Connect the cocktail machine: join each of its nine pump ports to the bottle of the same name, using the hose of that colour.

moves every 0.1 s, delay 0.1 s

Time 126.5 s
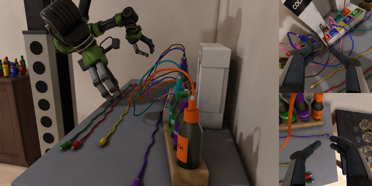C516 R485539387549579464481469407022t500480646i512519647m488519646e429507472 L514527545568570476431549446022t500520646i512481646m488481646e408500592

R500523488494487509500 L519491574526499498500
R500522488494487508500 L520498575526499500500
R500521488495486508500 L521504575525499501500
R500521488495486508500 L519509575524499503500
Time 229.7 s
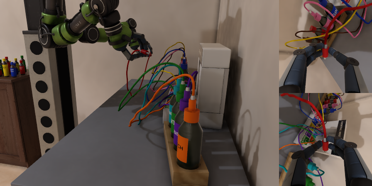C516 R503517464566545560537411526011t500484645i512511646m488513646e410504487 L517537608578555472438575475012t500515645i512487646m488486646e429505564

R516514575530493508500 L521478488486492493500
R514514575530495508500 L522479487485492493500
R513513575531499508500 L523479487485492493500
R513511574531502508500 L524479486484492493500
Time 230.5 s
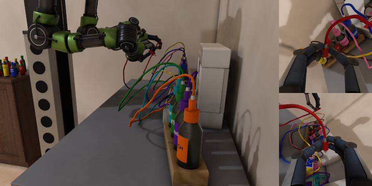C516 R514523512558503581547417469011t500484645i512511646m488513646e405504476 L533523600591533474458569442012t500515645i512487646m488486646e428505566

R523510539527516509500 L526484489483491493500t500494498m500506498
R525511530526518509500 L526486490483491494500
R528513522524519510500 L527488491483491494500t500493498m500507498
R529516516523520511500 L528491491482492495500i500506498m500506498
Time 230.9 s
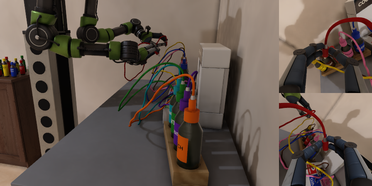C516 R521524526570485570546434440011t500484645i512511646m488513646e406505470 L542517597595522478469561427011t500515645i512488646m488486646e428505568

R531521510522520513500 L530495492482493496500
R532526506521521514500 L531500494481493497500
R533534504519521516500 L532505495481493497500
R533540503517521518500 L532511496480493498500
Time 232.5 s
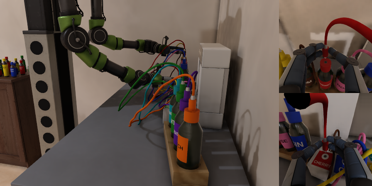C516 R552564530599510511512494401010t500484645i512511646m488513646e435507475 L570532593599510492491507401011t500515645i512487646m488486646e439507579

Li500507498
Lt500490496m500507498
Lt500489495i500508497m500508497
Lt500488495i500509497m500509497
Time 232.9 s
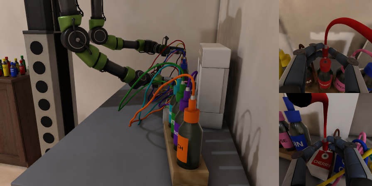C516 R552564530599511511512494401010t500484645i512511646m488513646e435507475 L570532593599511492491507401011t500515645i512487646m488486646e439507579

hold
L499498499t500491496i500508497m500508497
Lt500493498i500506498m500506498
hold
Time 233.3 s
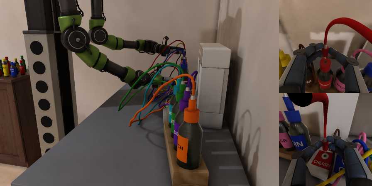C516 R552564530599511511512494401010t500484645i512511646m488513646e435507475 L570532593599511492491507401011t500514645i512487646m488486647e439507579

Lt500492497
hold
hold
hold
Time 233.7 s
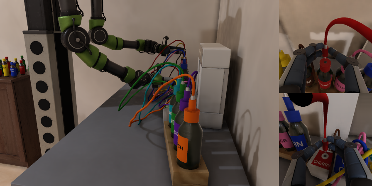C516 R552564530599511511512494401010t500484645i512511646m488513646e435507475 L570532593599511492491507401011t500514645i512487646m488486647e439507579

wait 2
R498504500t500516493i500488494m500488495 L499504499501500503500t500488495i500510496m500510496
R497508501500500500500t500518492i500486494m500486495 L500507499501500506500t500487494i500511496m500511496
R497511501 L500510499t500486494
R498512501i500486494m500485494 L500511499
R499513500 L499512499
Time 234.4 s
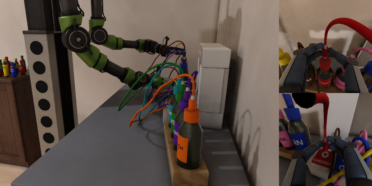C516 R551566530599511511512494401010t500485644i512511646m488513646e436507475 L570534593599515492491507401010t500514645i512487646m488486647e440507579

R499514500 L499513500
R499514500 L499513500
R499513499 L499512500
R498510499 L499509500t500485493i500513495m500513495
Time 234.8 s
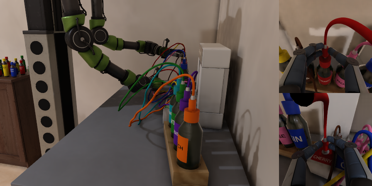C516 R551569531599510511512494401010t500485644i512511646m488513646e440507477 L570537593598515492491507401010t500514645i512487646m488486647e440507580

R499506498 L500505500t500483492i500514494m500514494
Lt500481491i500516493m500516493
hold
hold
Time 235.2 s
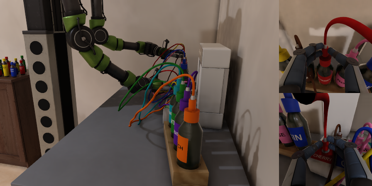C516 R551570531599510511512494401010t500485644i512511646m488513646e441506478 L570538593599515492491508401010t500513644i512487646m488486646e441507580

R499503499
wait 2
R499514499t500521490i500483492m500482492 L499513500t500478489i500519492m500518492
R499523499t500530482i500475487m500475487 L499522500t500470481i500526487m500526487
R499525499t500531481i500474486m500474486 L499525500t500469480i500527486m500527486
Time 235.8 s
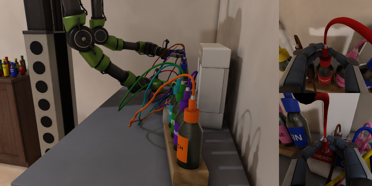C516 R551571531599510511512494401009t500486644i512511646m488513646e441506478 L570539593599515492491508401009t500513644i512487646m488486646e441507580

R500524498m500473486 L501524499
L501522499t500470481
R500519498 L501521499
R500512498 L501514500
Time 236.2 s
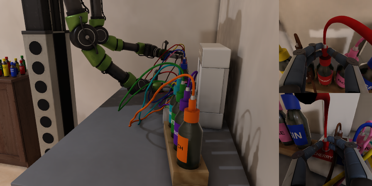C516 R551572531599509511512493401008t500487643i512512646m488514646e446505480 L569539593599512492491509401008t500512643i512486646m488486646e442507580

R499504498 L501506500499500505500
R499500497 L501502500
R499497498 L501499500
R499496498 L500499500
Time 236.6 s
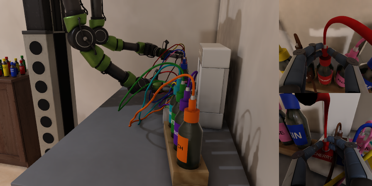C516 R551572531599511511512493401008t500487643i512511646m488514646e443506479 L570539593599514492491508401008t500512643i512487646m488486646e441508580

R499497498
hold
hold
hold
L499512499
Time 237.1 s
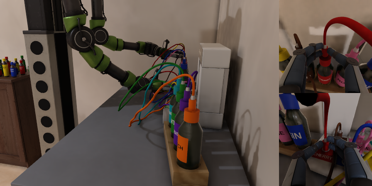C516 R551572531599512511512493401008t500487643i512511646m488513646e440507478 L570539593598516492491507401008t500512643i512487646m488486646e440508580

L500522499
L501524499
hold
L499520500
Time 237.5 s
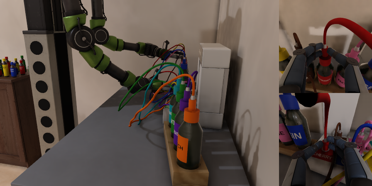C516 R551571531599512511512494401008t500487643i512511646m488513646e441506478 L570540593599514492491508401008t500511643i512486646m488486646e442507580

L498519500
L497519500
L496519500
L497519500
L498518500
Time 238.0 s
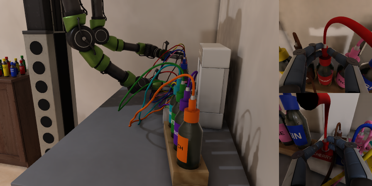C516 R551571531599512511512494401008t500487643i512511646m488513646e441506478 L570540593599513492491509401008t500511643i512486646m488486646e442507580

L498511500
L498503500
L498499500
L498496500
L498496499
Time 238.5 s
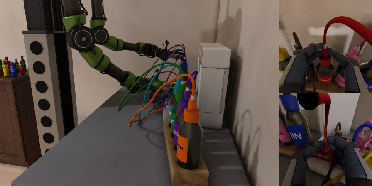C516 R551571531599512511512494401008t500487643i512511646m488513646e441507478 L570540593599515492491509401008t500511643i512487646m488486646e441508580

hold
hold
hold
L499497500
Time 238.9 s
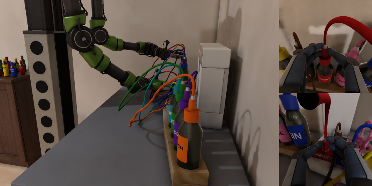C516 R551571531599512511511494401008t500487643i512511646m488513646e440507477 L570540593598516492491508401008t500511643i512487646m488486646e440508579

hold
Rm500474486 Lt500471482
R499498499t500522489i500481491m500481491 Lt500479489i500520491m500520491
R497498499t500506498i500496497m500495497 L498498499t500495498i500506497m500507497
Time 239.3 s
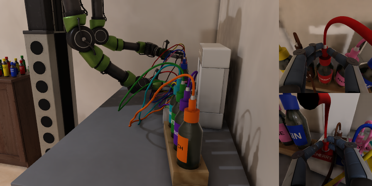C516 R551571531599512511511494401008t500487643i512511646m488513646e440507477 L570540593598516492491508401008t500511643i512487646m488486646e440507579

R493497498t500495502i500506500m500505500 L496498499t500507502i500496500m500497500
R488495498500499500500t500493502i500508500m500506500 L493497500t500509502i500494500m500495500
R480494497500499501500t500493502i500508501m500505500 L488496500500500501500t500508502i500494500m500495500
R474494496500498503500i500505501m500504500 L482496501501500503500m500495500
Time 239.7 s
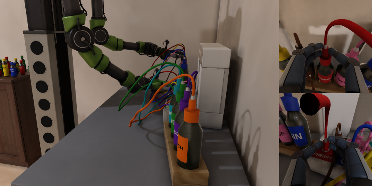C516 R550571531599511511511494401013t500484644i512514646m488516646e439507477 L570539593598516492491508401013t500515644i512485646m488485646e440507579

R470493496500498505500t500499501i500501501 L477494501501500505500t500501500i500499500m500496500
R468492496500497507500i500499500 L472493502501500508500
R468491495499497508500t500501500m500499500 L469491502501500511500t500499500
R470491495499497508500 L467490502501500514500
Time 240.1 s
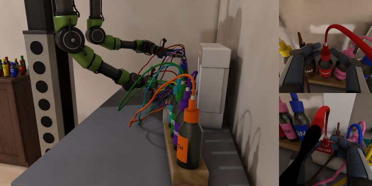C516 R542569530598516513514494401024t500479646i512520647m488521647e429507472 L564538593598520492491508401024t500521645i512481646m488479646e435507577

R472491495499497507500m500499500 L466489502501499516500m500501500
R474492495499497507500 L466489503502499517500
R475492496499497507500 L466490503502500517500m500502500
R476493496499497508500m500499500 L466490503502500518500
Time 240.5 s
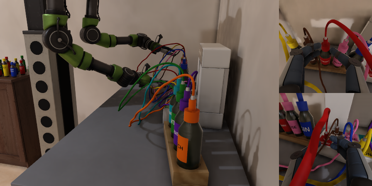C516 R533567529596524516518494402022t500480646i512519647m488520647e419507466 L554535594593535493490507401023t500520645i512481646m488479646e429506573

R476493497498497508500 L467490503502500518500
R475493497498497508500 L466490503502499519500
R474493496498497508500 L466491503502500519500
R473493496498497509500 L466491503501500519500
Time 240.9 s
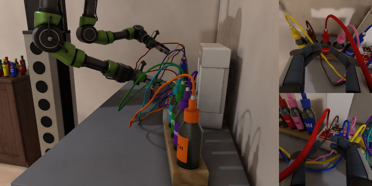C516 R526565528593533519522494403022t500480646i512519647m488519647e412505462 L543533595585552494488507401023t500520645i512481646m488481646e425505569

R471493496498496509500 L467491503501500519500
R469492496498496510500 L467492503502500519500
R466492496498495511500 L467492503502500519500
R464492496497495512500 L467493503502500519500
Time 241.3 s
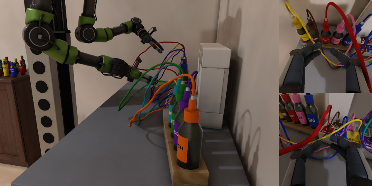C516 R518563527588541521526494404022t500480646i512519647m488519647e405503458 L533530596573568495487506401022t500520645i512481646m488481646e425505568

R464493495497495512500 L470493502502500518500
R465493495496496511500 L473494502501500516500
R470494496497496510500 L478495502501500513500
R476495497497497508500 L483496502501500510500
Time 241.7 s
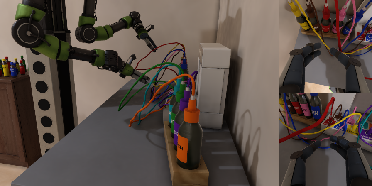C516 R507561525581553524532495405022t500480646i512519647m488519647e398500453 L523529597559581496486506401022t500520645i512481646m488481646e425505568

R484497498 L489498501
hold
hold
L499500500500500501500
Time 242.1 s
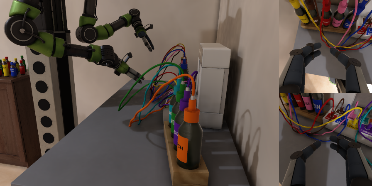C516 R500560525577559525535494406022t500480646i512519647m488519647e395498450 L519528597552586497485505401022t500520645i512481646m488481646e426505568

hold
hold
hold
hold
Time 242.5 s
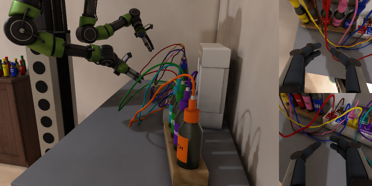C516 R500560525577559525535495406022t500480646i512519647m488519647e395498450 L519528597551586497485505401022t500520645i512481646m488481646e426505568

hold
hold
R494498501t500495500i500505500m500505500 L500499502499500498500t500506500i500494500m500494500
R489496502t500486500i500514500m500514500 L500500504499500496500t500515500i500485500m500486500
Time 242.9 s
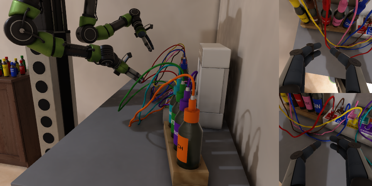C516 R500560525577559525535495406022t500480646i512519647m488519647e395498450 L519528597551586497485505401022t500520645i512481646m488481646e426505569

R482494504t500484500i500516500m500516500 L501500507498500493500t500516500i500484500m500484500
R478493505 L500500509498500492500
R474492506 L501500510498500490500
R473492506 L501500510498499490500
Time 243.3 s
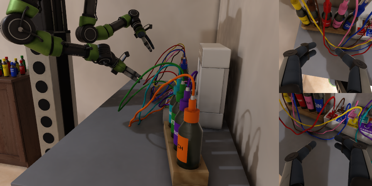C516 R496559525577559525535494406051t500465646i512533647m488533647e395497445 L519528599555583496486504401052t500535646i512466646m488466647e426505567

R474492506 L501500510498499490500
R476492506i500501500m500501500 L501500509498500491500
R481493505 L501500508498500493500
R485494504 L501500506499500495500
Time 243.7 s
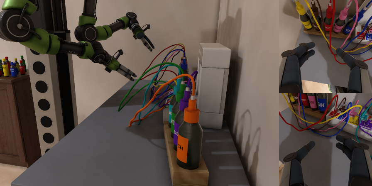C516 R489557527577559525534494406055t500463646i512535647m488535647e397495436 L520528601563578494487504401056t500537645i512464646m488464646e426504564

R490496503
L500500502500500498500
hold
hold
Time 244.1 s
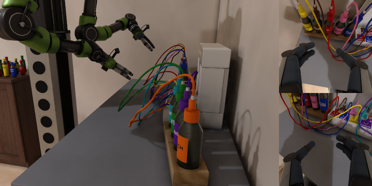C516 R485555528577559525535494406055t500463646i512536647m488536647e400493432 L520528603567574493487503401056t500537645i512464646m488464646e427504564

R500500500
hold
hold
hold
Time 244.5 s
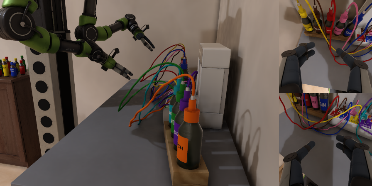C516 R484555528577559525535495406055t500463646i512536647m488536647e400493432 L520528603567574493486503401056t500537645i512464646m488464646e427504563

hold
hold
hold
L500501501
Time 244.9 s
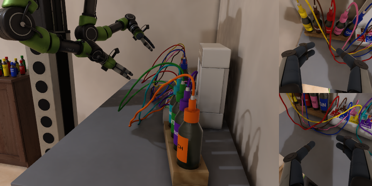C516 R485555528577559525535495406055t500463646i512536647m488536647e400493432 L520528603567574493486503401056t500537645i512464646m488464646e427504563

hold
hold
hold
hold
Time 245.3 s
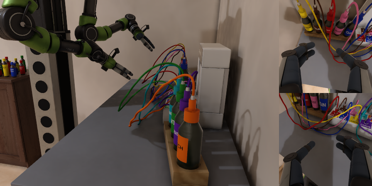C516 R485555528577559525535495406055t500463646i512536647m488536647e400494432 L520528603567574493486503401056t500537645i512464646m488464646e427504564

hold
L499499500
hold
hold
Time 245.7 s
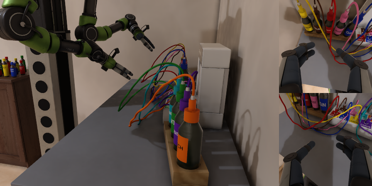C516 R485555528577559525535495406055t500463646i512536647m488536647e400494432 L520528603567574493486503401056t500537645i512464646m488464646e427504564

hold
hold
hold
hold
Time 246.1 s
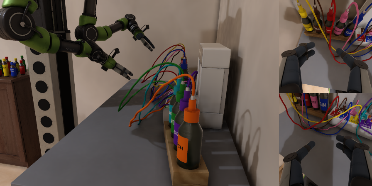C516 R485555528577559525535495406055t500463646i512536647m488536647e400493432 L520528603567574493486503401056t500537645i512464646m488464646e427504563

hold
hold
hold
hold
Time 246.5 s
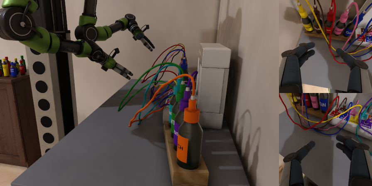C516 R485555528577559525535495406055t500463646i512536647m488536647e400493432 L520528603567574493486503401056t500537645i512464646m488464646e427504563

done
